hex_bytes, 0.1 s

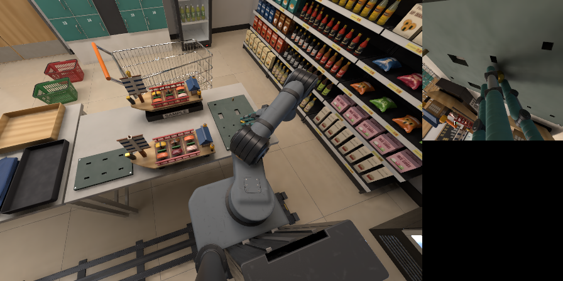R 219 789 642, -54 74 41, 59 68 -44, 29. Base. Camera 816, 0 85 53, 100 0 0

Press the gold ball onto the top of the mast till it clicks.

800800800800800800FF3800800800
